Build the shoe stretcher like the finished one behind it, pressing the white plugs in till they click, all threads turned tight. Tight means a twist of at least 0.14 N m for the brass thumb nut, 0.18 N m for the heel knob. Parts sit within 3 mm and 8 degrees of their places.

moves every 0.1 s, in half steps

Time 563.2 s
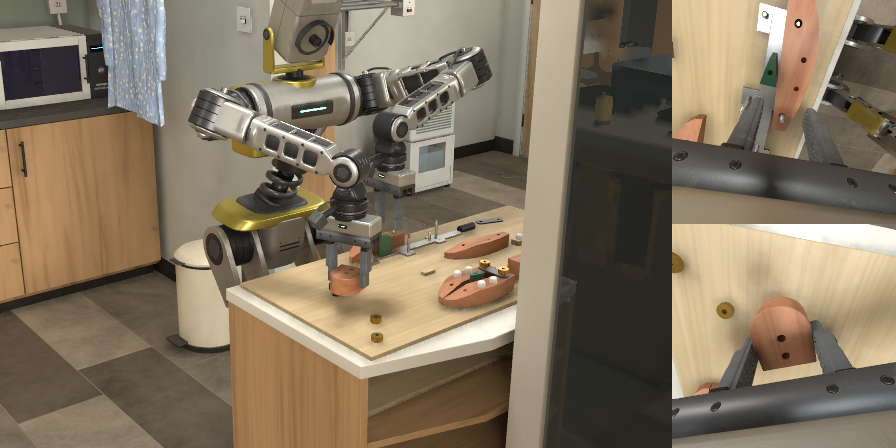C519 R508662631500600500412500548055e445590662 L531661708500600500436500577044e578584758

R546446587500422500500 L593444494
R555476607499406501500 L616474493e534500553
R556494614501396501500 L626492492e533508552
R557500616501394501500 L629498492
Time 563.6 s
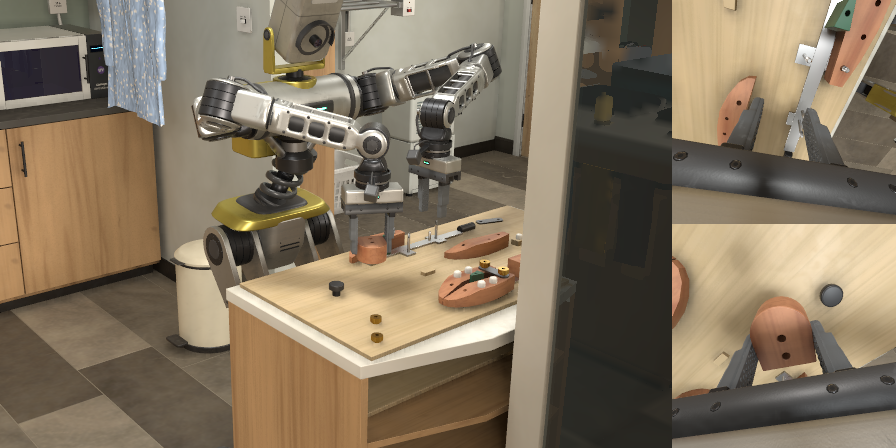C519 R521655656500600500404500473055e449585664 L558653706500600500436500577044e585583770

R557502616501394499500e552494515 L629500492
R559502617501394499500 L629500492
R560498616501396499500 L624498493
R559500614500396500500 L619498493
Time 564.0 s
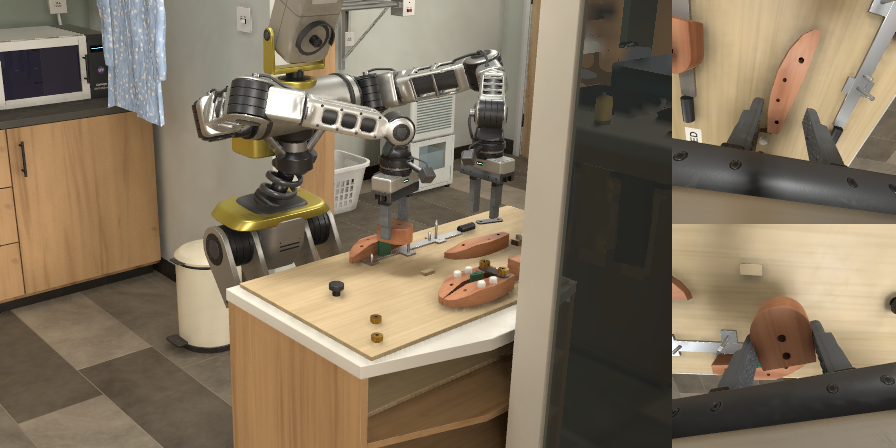C519 R532655678500600500443500418055e462585668 L582653705499600500436499577044e589588776

R557500616500394500500 L602498494
R557500616501394499500 L579498494
R556500611501398499500 L549498495
R555502607500402500500 L521500498
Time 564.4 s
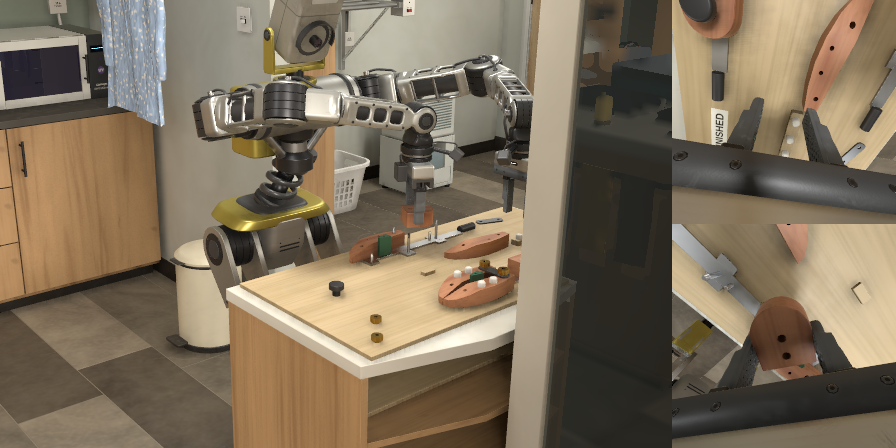C519 R546655705500600500527500404055e478588676 L600653704500600500436499577044e590591775

R545508592500416500500
R533516569501438499500
R520516539501462499500
R510510515
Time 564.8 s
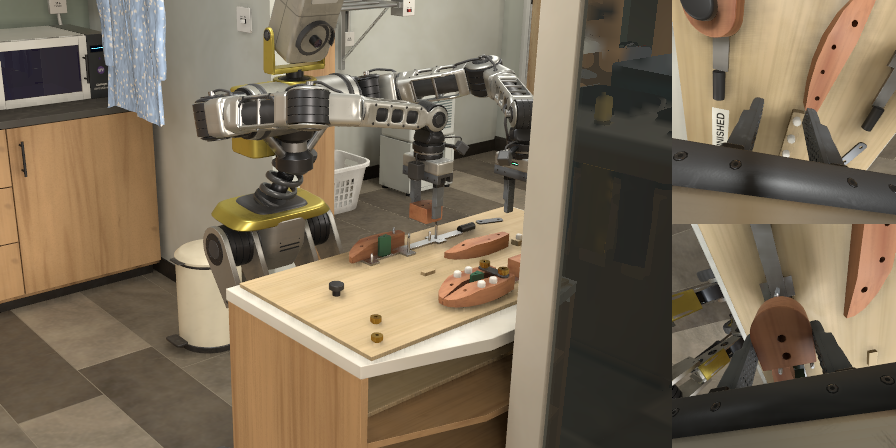C519 R552658718500600500562500422055e488592684 L600653704500600500436500577044e590591775

R501502501500496500500
R499500499
hold
R509500506
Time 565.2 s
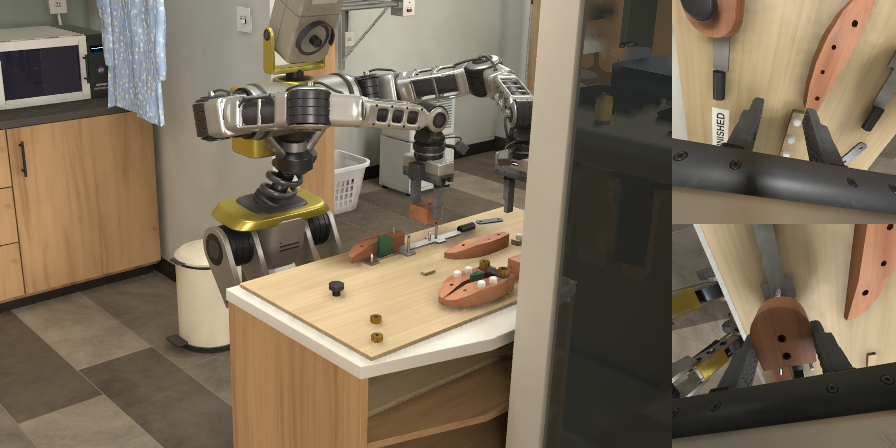C519 R552658718500600500564500423055e489592685 L600653704500600500436500577044e590591775

R520500517e519498521
R524504521e523502525
R518510515e516504518
R510512507
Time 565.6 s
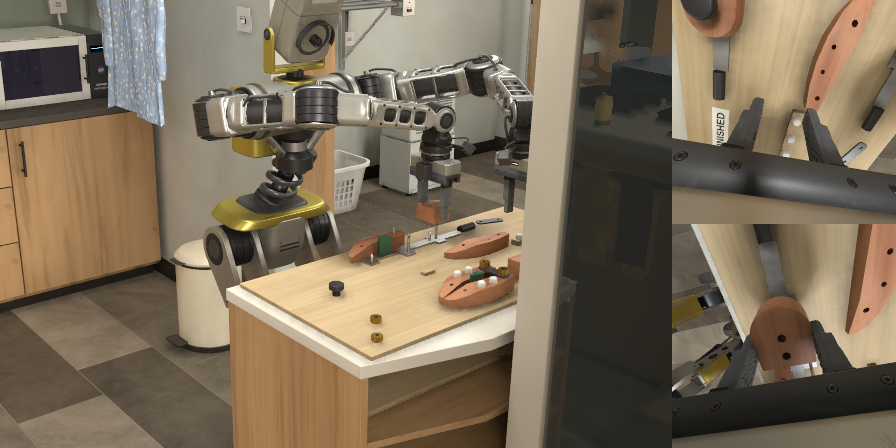C519 R556659722500600500563500423055e493592689 L600653704500600500436500577044e590591775

R503510503
R501514501
R500522500
R500520500
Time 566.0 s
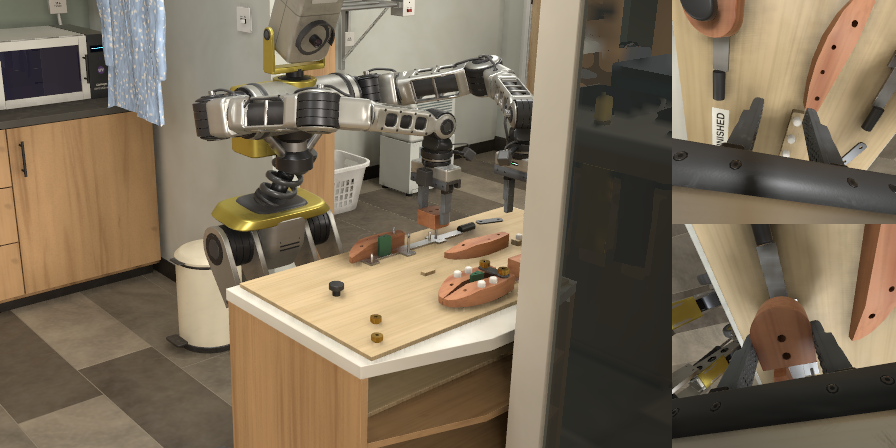C519 R556663722500600500563500423055e493594689 L600653704500600500436500577044e590591775

R500510500
hold
hold
R500504500
R500510500
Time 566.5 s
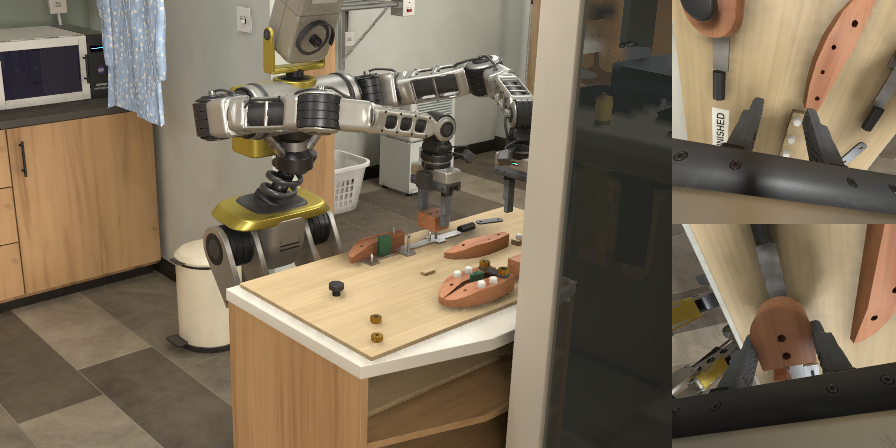C519 R556664722500600500563500423055e494595689 L600653704500600500436500577044e590591775

R500512500
R500512500
R500516500
R500520500
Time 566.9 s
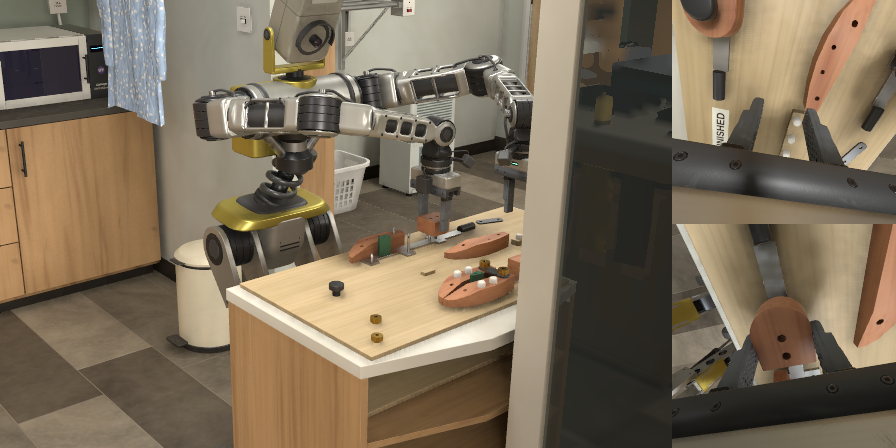C519 R556667722500600500563500423055e494597689 L600653704500600500436500577044e590591775

R500522500
R500522500
R500514500
hold
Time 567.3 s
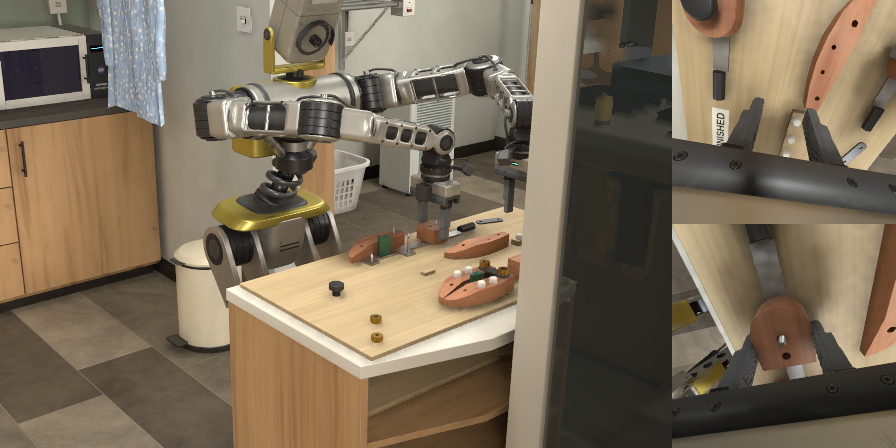C519 R557671722500600500563500423055e494599690 L600653704500600500436500577044e590591775

hold
R499500499500500500515 L500500500500500500512
hold
hold
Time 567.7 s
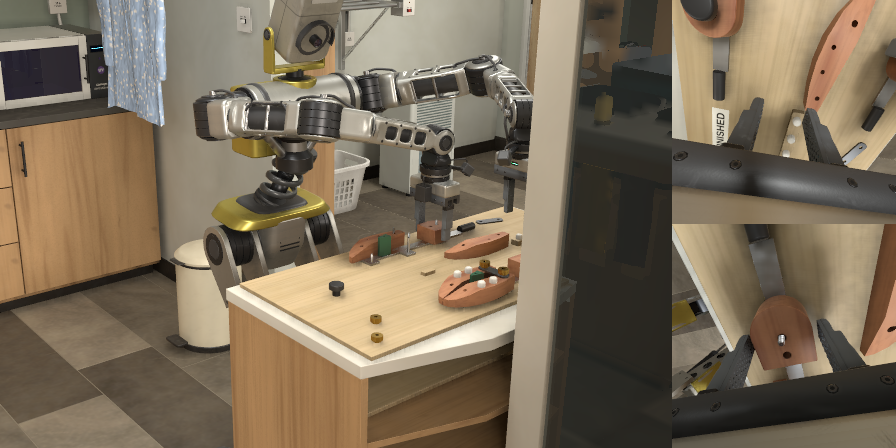C519 R556671722500600500563500423070e494599689 L600653704500600500436500577044e590591775

hold
hold
hold
R500494500
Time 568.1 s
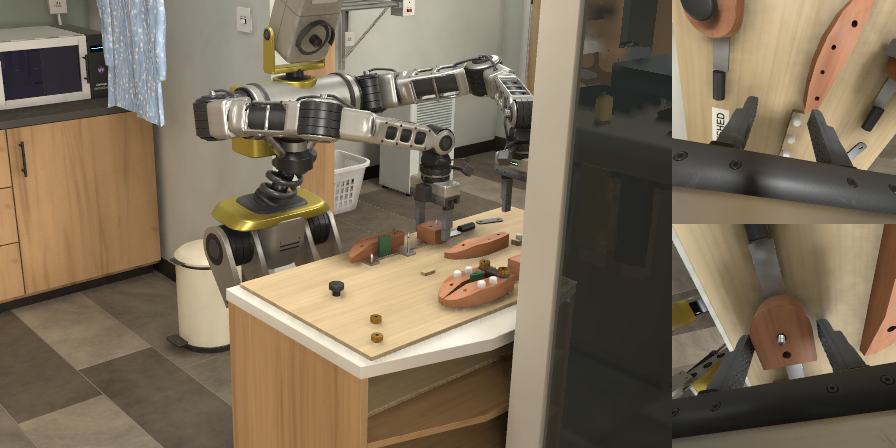C519 R556671722500600500563500423070e494599689 L600653704500600500436500577056e590591775

R499466496
R491436486
R470436459
R447454428500502500500 L496504501
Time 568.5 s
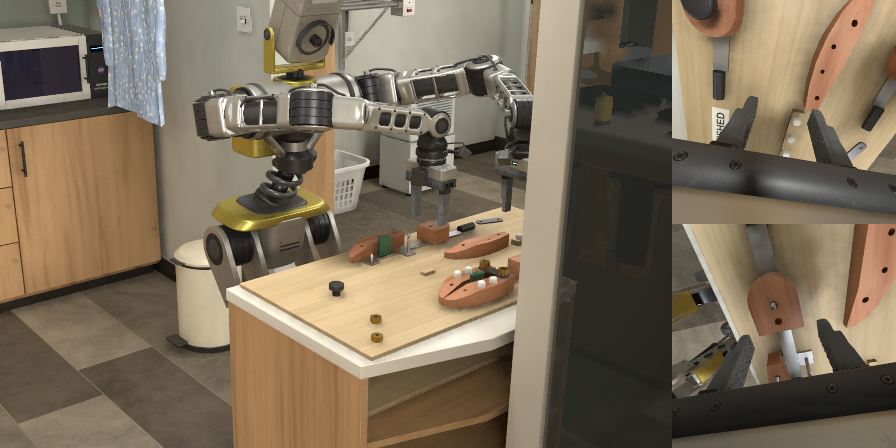C519 R552660716500600500563500423070e490593686 L600653704500600500436500577056e590591775

R434476407500504500500 L472526512500504500500
R429492402 L449548523500506500500
R429500402500504500500 L445552527500508500500
R429502402 L453540522500506500500e506504514
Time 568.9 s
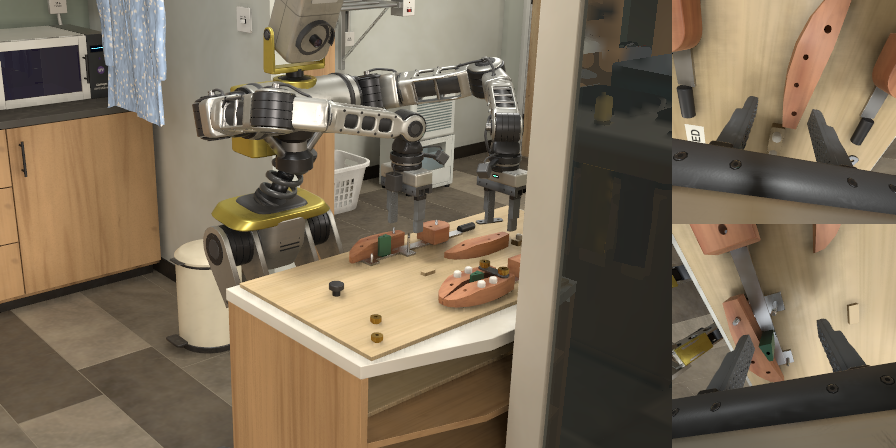C519 R539658697501600500561499421070e472590671 L591661708500600500439500579056e592593779

R429502402500504503500 L473522513e501498507
R429500402
R430500403499502501500e416498474 L500500500
R429500402500504500500e416498479
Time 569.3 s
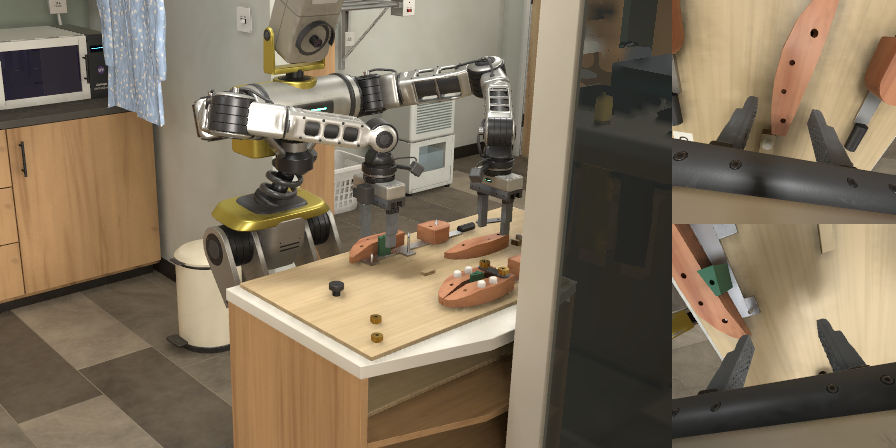C519 R521658673500600500559500420070e453591664 L588664709500600500440500580056e592592779

R429500402
R430502403499504501500
R434510410499504501500
R443518418
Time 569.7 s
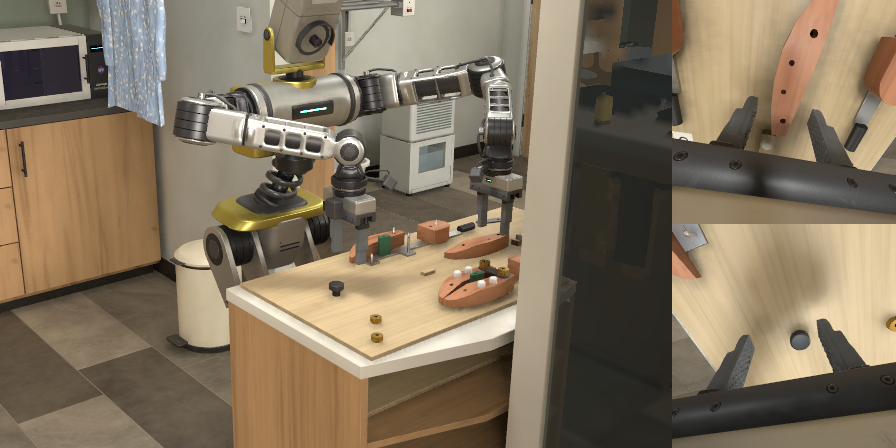C519 R508659655500600500557500418070e437593661 L588664709500600500440500580056e592592779

R459530442500502500500
R477538469
R493528487
hold
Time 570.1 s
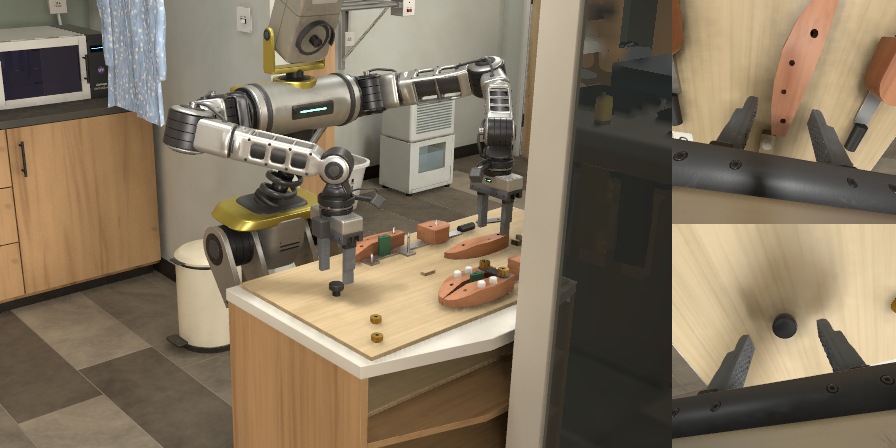C519 R502665647500600500557500417070e432597660 L588664709500600500440500580056e592592779

hold
hold
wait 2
L499520501
L499538501
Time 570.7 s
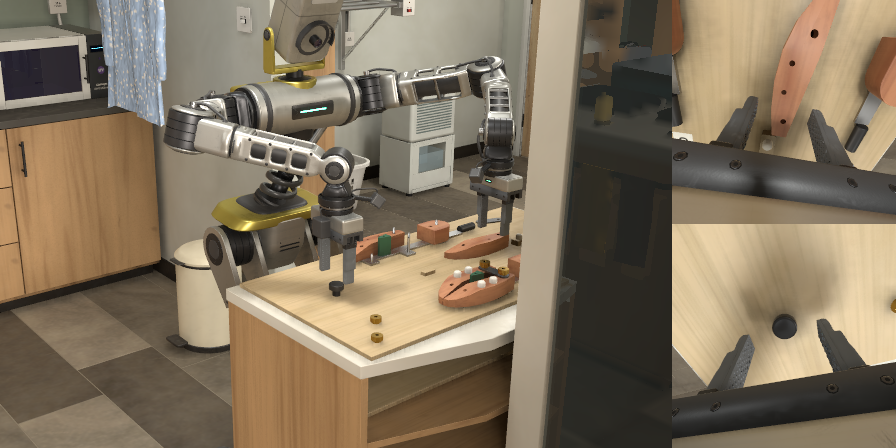C519 R502665647500600500557500417070e433597660 L588664709500600500440500580056e592593779

L499542501
L500536500
L500522500
hold
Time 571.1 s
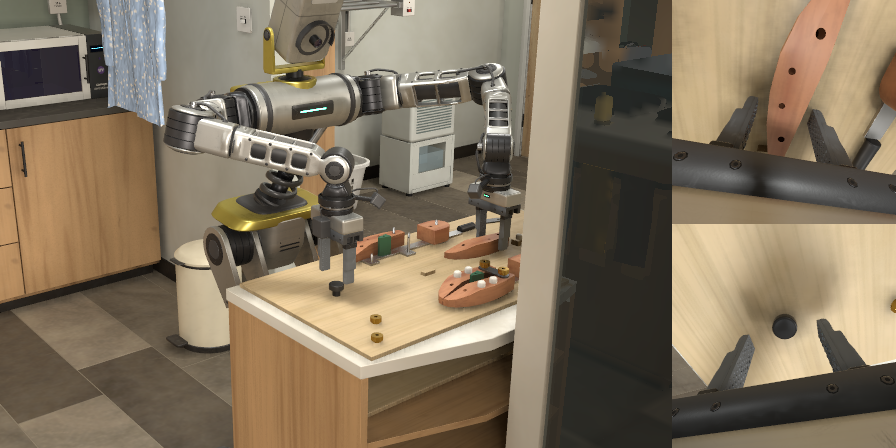C519 R502665647500600500557500418070e433597660 L588673710500600500440500580056e592597778

hold
hold
L500498500500502500460
L500500500500502500460
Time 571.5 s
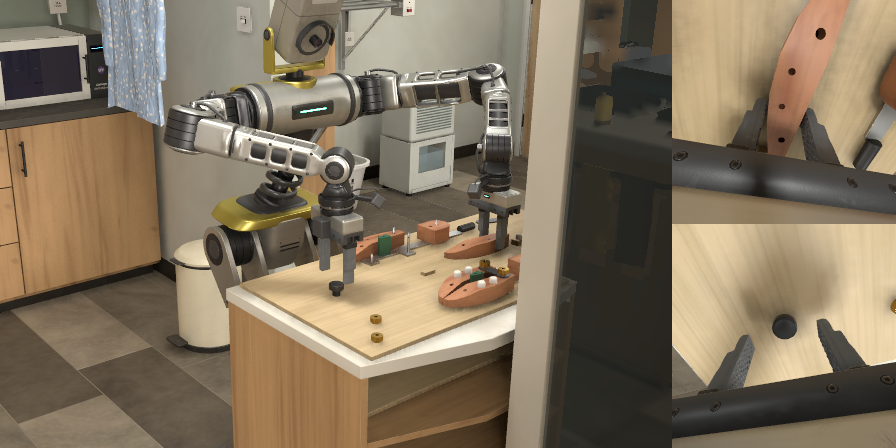C519 R502665647500600500557500418070e433597660 L588673710500600500441500580039e592596778

L500500500500500500461
hold
L499478499
L493440496
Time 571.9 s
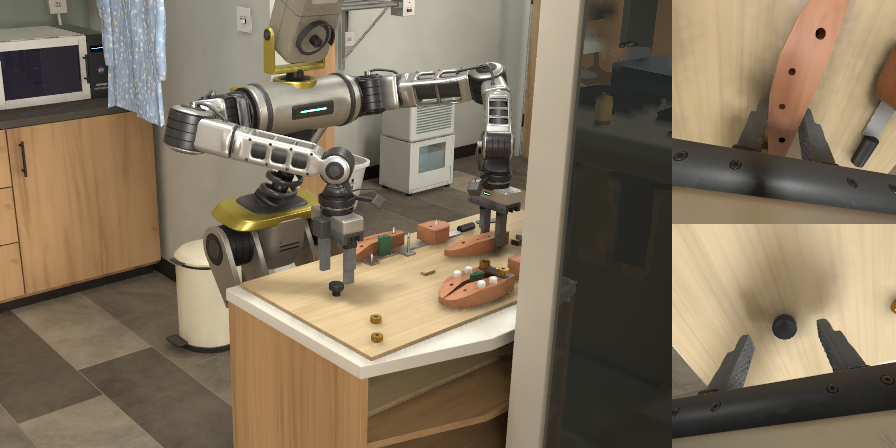C519 R503665647500600500557500418070e433597660 L587669709500600500441500580032e592596778

L469424483
L429440467500498500500
L399466451500496500500e468472441
L385486446500494500500e460480427
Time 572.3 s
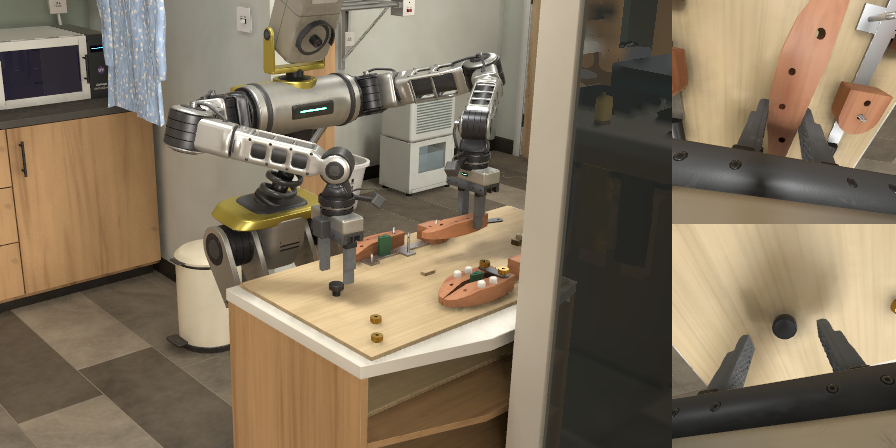C519 R502665647500600500557500417070e433597660 L571658701501600500439500579032e588589772

L384496444e454490424
L388500446499496501500e450496425
L405502454
L425500465499498501500
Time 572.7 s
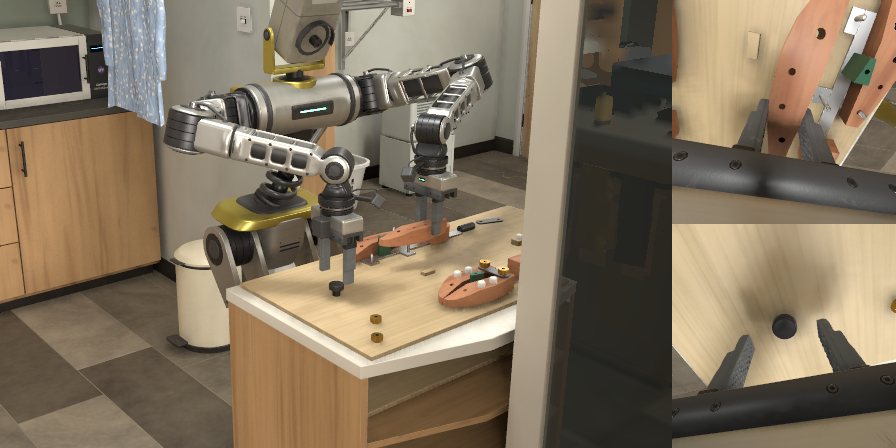C519 R502665647500600500557500417070e433597660 L551658692501600500437500578032e578588757

L452500478
L479500490
hold
hold
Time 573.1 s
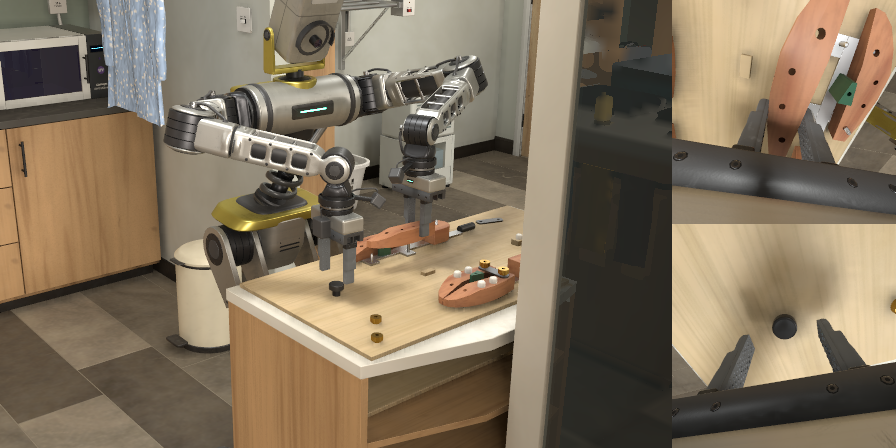C519 R503665647500600500557500418070e433597660 L544658689500600500436500577032e574588753

L490500516500496500500
L478502531
L473500536500496500500
L475500534501494501500
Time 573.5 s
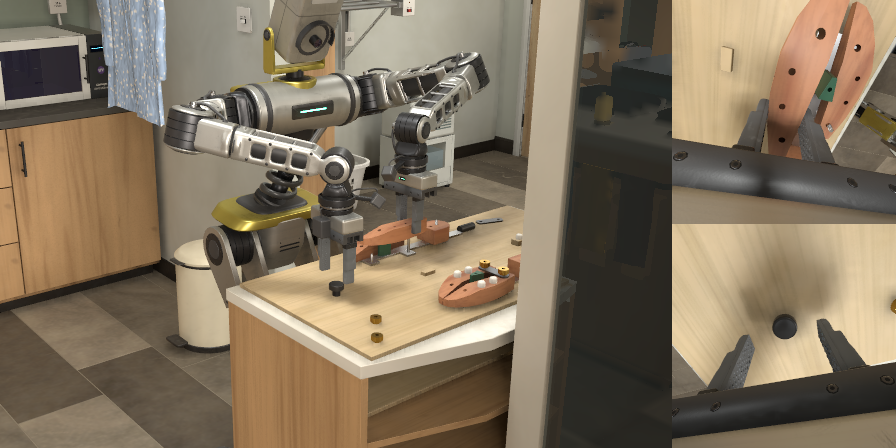C519 R502665647500600500557500418070e433597660 L540659695500600500434500575032e576586755

L482506524
L489510514
L494512506
L499512501
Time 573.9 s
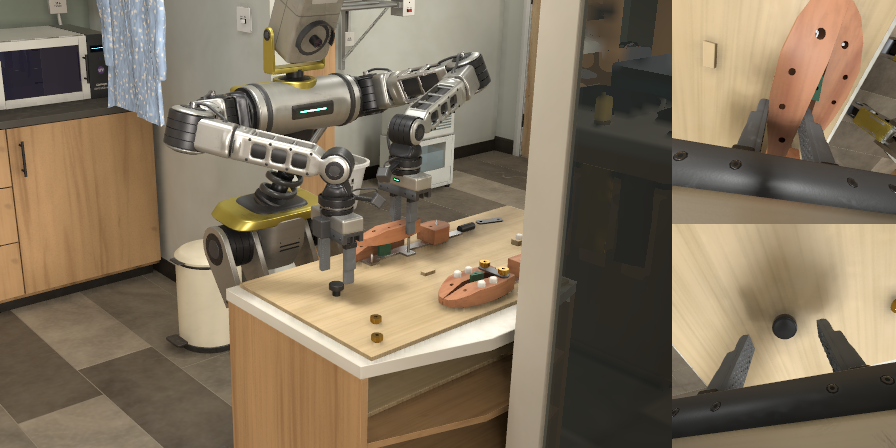C519 R502665647500600500556500417070e433597660 L538660697500600500433500574032e576586755

L500518500
L500522500500502500500
L500516500500504500500
hold
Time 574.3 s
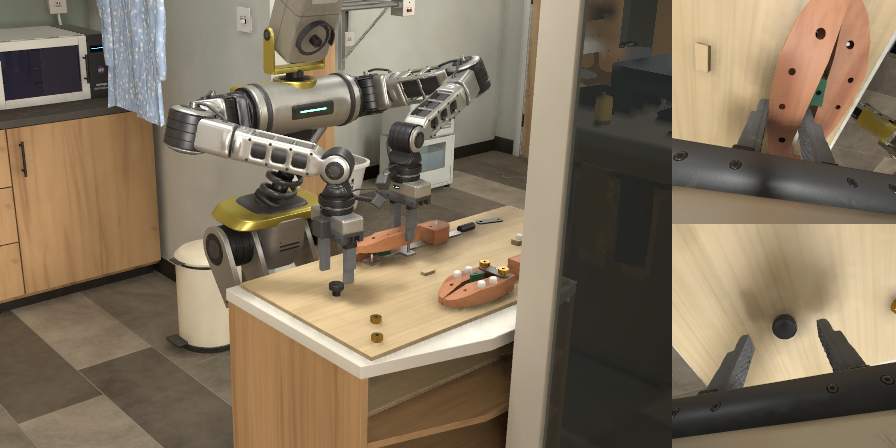C519 R502665647500600500557500417070e433597660 L538664697500600500434500575032e576588755

hold
hold
R499516499 L499508501500502500500
R499532499 L499516501500506500500
R499536499 L499518501500506500500
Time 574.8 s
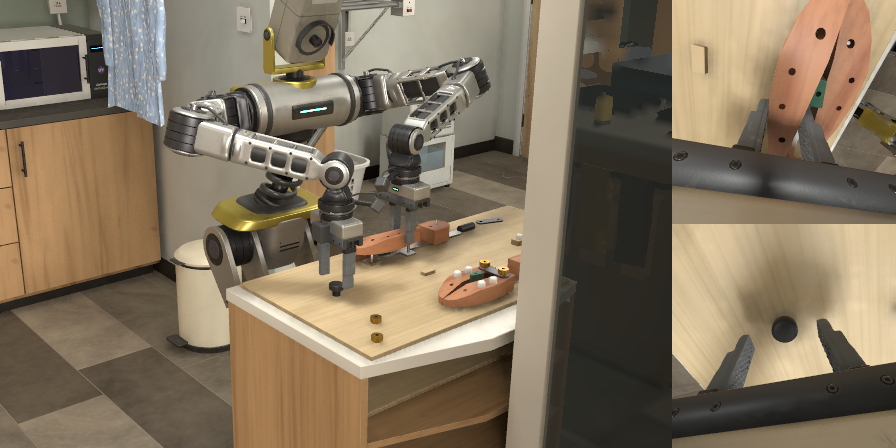C519 R502669647500600500556500417070e433598660 L538666698500600500436500577032e576589754

R500530500 L500514500
R500518500 L500514500
L500516500
L500518500
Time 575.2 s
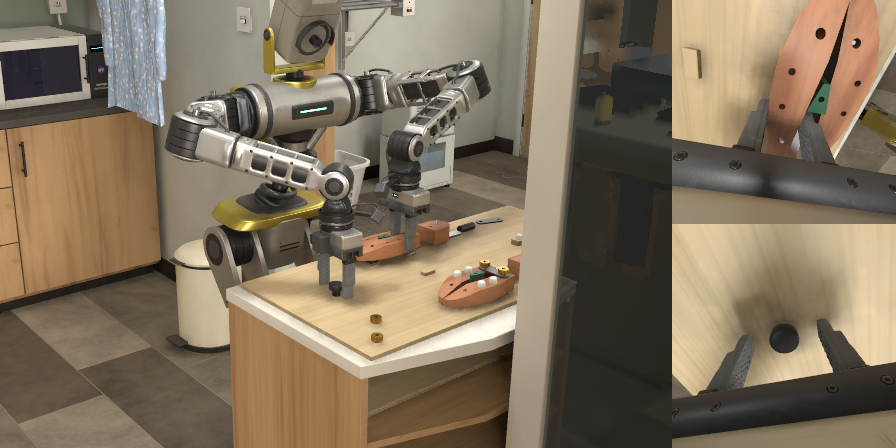C519 R502673647500600500557500418070e433600660 L538669698500600500437500577032e577591754

L500518500
hold
hold
R500500500500500500460 L500502500500500500512
